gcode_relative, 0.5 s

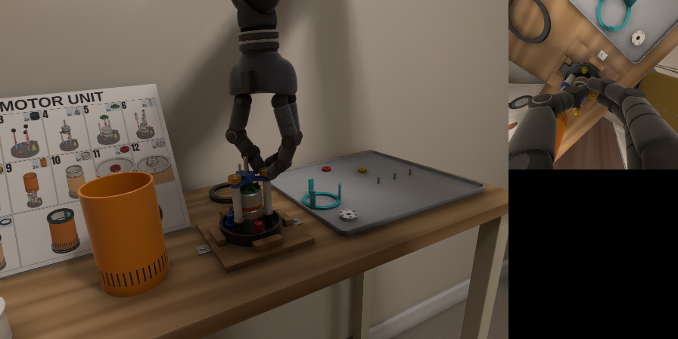R 527 -77 134, -1 0 -100, -97 -25 1, 2, tips 0 -17 174, 15 -2 172, -15 17 177. Base. Camera 163 308 307, 68 -66 -32, -71 -70 -7

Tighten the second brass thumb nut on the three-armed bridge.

G91 G1 X-3.6 Y0.5 Z-0.3 A0.2 B-0.3 C-29.8 S0.0
M100 (thumb) 0.0 -0.6 0.9
M100 (index) 0.0 -0.1 0.4
M100 (middle) 0.0 -2.6 -1.1
